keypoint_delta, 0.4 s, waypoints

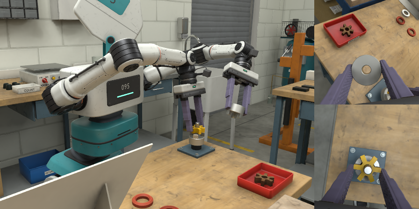R 148 377 1106, 16 97 -18, -72 0 -69, 54. L 286 292 1059, -22 75 -62, -90 -40 -17, 57. Base. Camera 473, 0 25 97, 100 -1 0

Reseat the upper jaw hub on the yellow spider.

R500520500497500497503500503 L500500500510505502490497498 B500500500
